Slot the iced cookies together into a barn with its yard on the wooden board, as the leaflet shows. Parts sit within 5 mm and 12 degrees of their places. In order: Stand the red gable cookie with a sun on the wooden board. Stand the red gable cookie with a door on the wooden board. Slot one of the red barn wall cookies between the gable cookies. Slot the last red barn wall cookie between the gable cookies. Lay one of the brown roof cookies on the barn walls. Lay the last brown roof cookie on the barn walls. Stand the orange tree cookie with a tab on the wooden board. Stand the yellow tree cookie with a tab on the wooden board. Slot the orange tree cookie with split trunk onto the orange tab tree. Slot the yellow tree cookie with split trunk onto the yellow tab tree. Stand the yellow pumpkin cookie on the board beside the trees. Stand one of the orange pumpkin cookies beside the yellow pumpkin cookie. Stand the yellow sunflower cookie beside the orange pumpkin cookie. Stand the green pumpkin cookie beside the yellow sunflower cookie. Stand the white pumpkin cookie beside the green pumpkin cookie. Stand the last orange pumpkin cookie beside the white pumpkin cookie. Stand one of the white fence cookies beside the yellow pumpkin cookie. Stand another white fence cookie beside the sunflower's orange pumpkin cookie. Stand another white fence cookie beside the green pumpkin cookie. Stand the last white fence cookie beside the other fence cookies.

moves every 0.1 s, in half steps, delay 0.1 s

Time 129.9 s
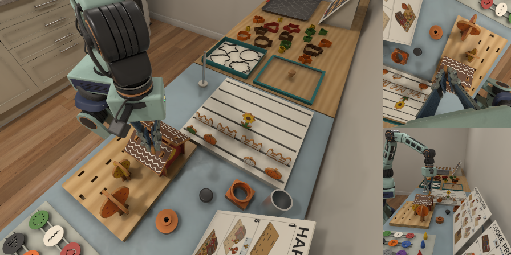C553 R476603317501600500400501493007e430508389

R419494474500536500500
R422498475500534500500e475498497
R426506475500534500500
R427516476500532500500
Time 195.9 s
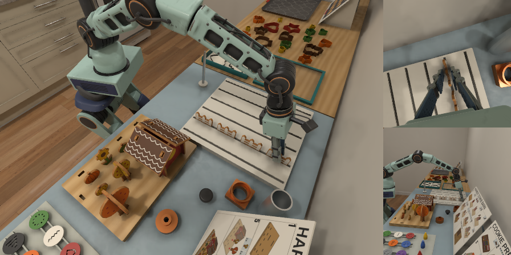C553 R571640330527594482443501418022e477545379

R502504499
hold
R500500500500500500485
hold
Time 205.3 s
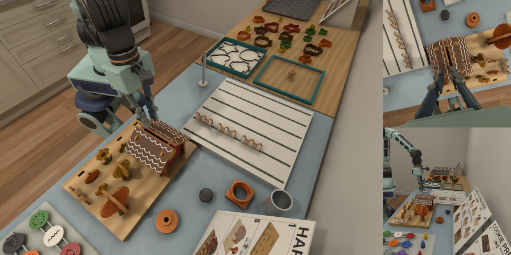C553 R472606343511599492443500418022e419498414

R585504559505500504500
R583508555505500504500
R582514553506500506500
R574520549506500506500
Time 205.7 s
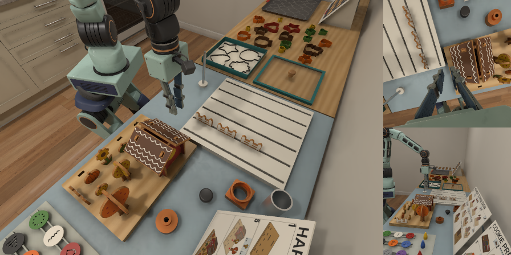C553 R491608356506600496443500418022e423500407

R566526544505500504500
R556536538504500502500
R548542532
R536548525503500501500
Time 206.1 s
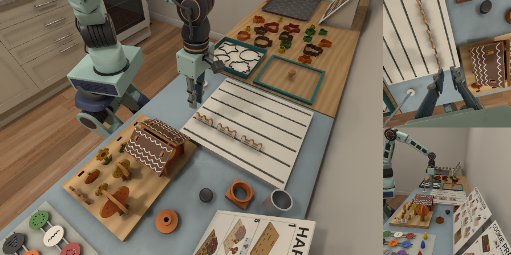C553 R505613366502600499443500418022e431504397

R526550519
R516548511500498500500
R509542506500498500500
R504534502
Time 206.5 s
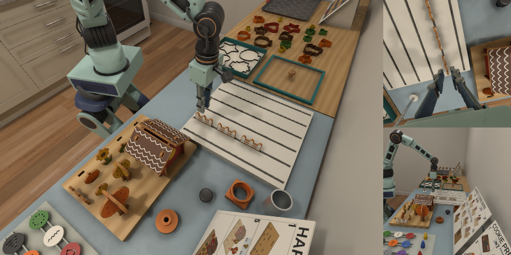C553 R511623370500600500443501418022e438509391

R503526501
R501514502
hold
hold
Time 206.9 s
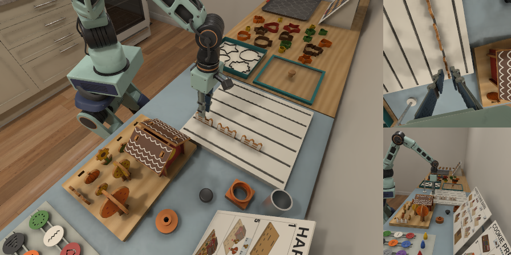C553 R512630371500600500444501417022e441511389

hold
hold
hold
R502510499501502502500e502508487
R502522499
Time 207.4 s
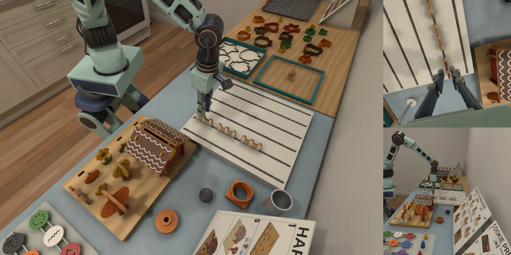C553 R512630371500600500444501417022e441511389

R502536499
R500544500
R500540500
R500526500
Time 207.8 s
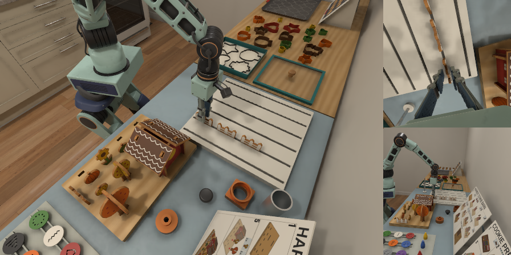C553 R512638371500600501443501418022e443514385

R500514500
R500504500
hold
R500500500500500500485
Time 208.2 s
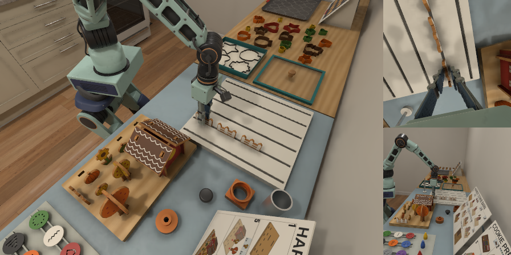C553 R512640371500600501443501418022e445515384

R500500500
hold
hold
hold
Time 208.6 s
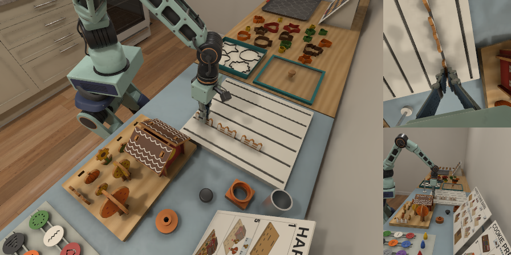C553 R512640371500600501443501418006e445515384

hold
R500486500
R499468498
R496444498500502500500
R492424498500504500500
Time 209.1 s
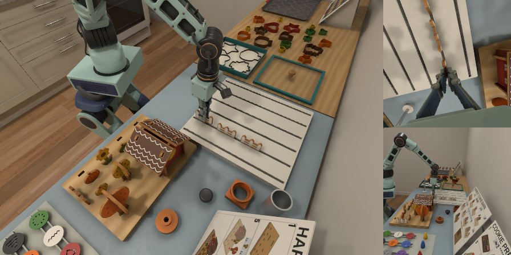C553 R512636370500600501443501418006e444514385

R480412491500508500500e457468533
R465406481501514502500
R447416471501524502500
R434432465501530502500
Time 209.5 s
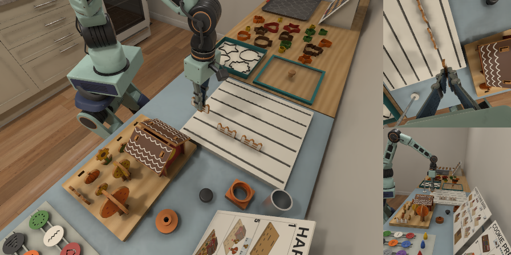C553 R507617367500600501436500423006e435507393

R421450459501534502500
R417466457501536502500
R417480457500538500500
R417488457500538500500
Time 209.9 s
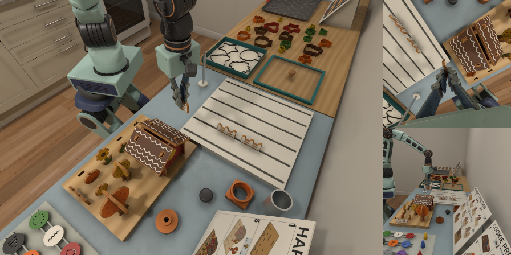C553 R490607359500600501418501442006e426501404

R418490458501536502500
R417492457499536503500
R417492457499536503500
R417492457500536500500
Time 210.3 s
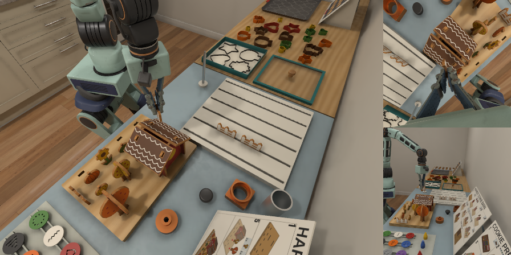C553 R474605350500600501407501463006e421499411

R417492457500536500500
R417492457499536503500
R417492457499536503500
R417492457498536501500
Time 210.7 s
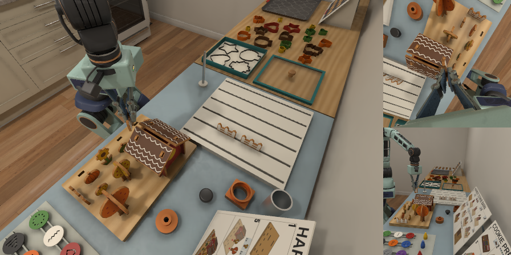C553 R454603340500600501400500493006e419499412

R417492457498538501500
R418494458499536503500
R423498458501534502500
R425502461500534500500e478506476
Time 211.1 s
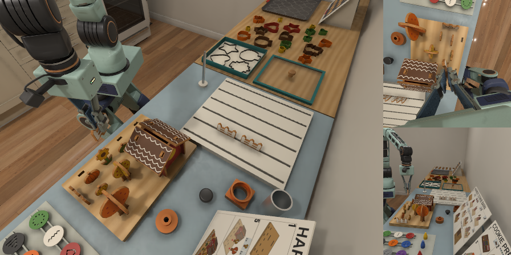C553 R438602332500600501402500518006e416499410

R429512464498532501500
R432522464498530501500
R444534469498524501500
R451546474498522501500
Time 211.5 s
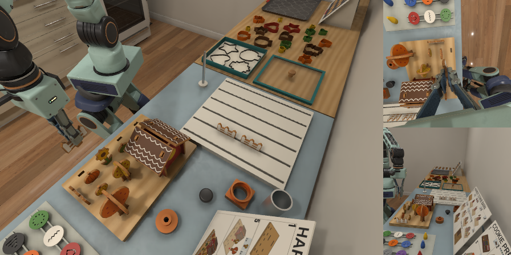C553 R423604323501600501409500541006e412501404

R460552480498518501500
R469556484498514501500
R478556487500510500500
R485554490500506500500
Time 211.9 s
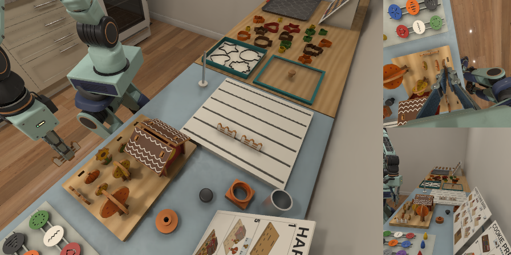C553 R413617318500600500416500554006e409504396

R489552493498504501500
R493548497498504501500
R496544500
R497536499e490510483
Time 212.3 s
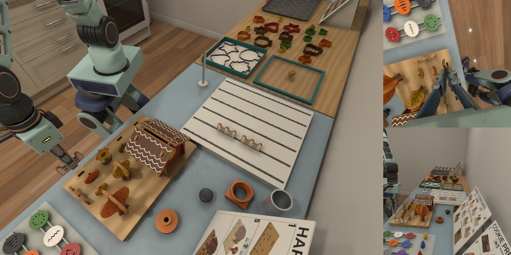C553 R411628317500600500418500557006e407507390

R499530498
R499526498
R500520500
R500514500
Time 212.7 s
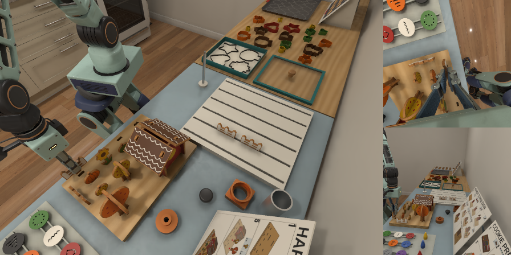C553 R411634317500600500418500557006e406509386

R500506500
R500502500
hold
hold
hold
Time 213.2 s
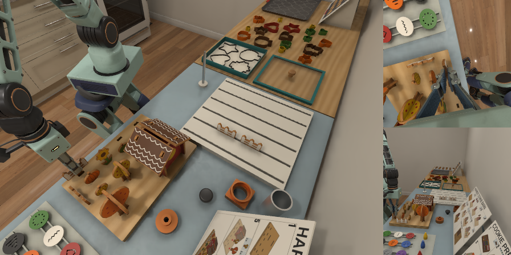C553 R411636317500600500418500557006e405509385

R500502500
R501504502
R501508502
R500510500
R500510500
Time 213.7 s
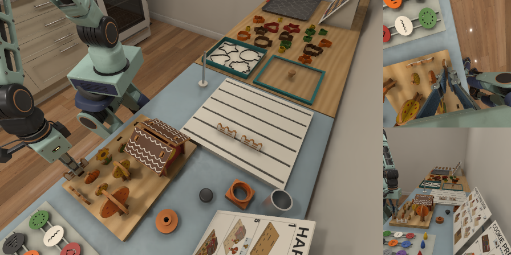C553 R411637317500600500418500557006e405510384

R502508499
R502508499
R500508500
R500508500
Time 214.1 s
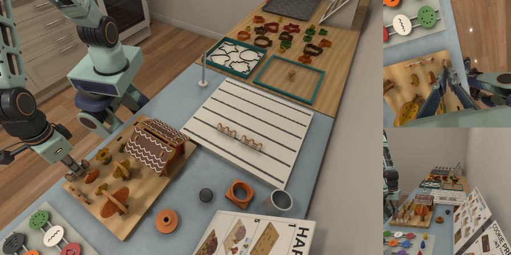C553 R411638317500600500418500557006e405510383

R500508500
R500506500
hold
R500500500500500500506
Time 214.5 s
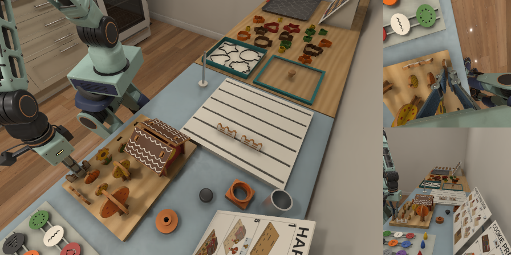C553 R411640317500600500418500557006e405511382

hold
hold
hold
hold
hold
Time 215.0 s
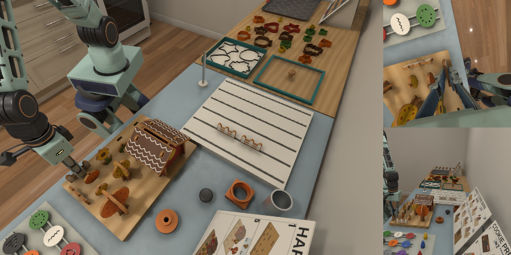C553 R411640317500600500418500557012e405511382

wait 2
R500484500500500500509
R500464500
R501438502
R505418501
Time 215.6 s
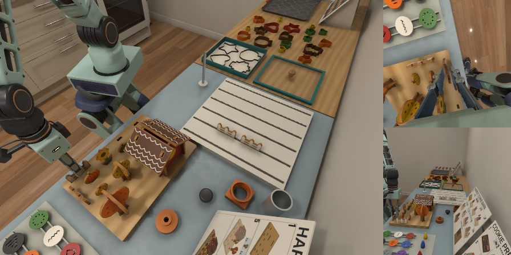C553 R411635317500600500418500557021e406510384

R519404505500494500500
R537406508500488500500
R564420513500480500500
R585442516503472501500e517490527
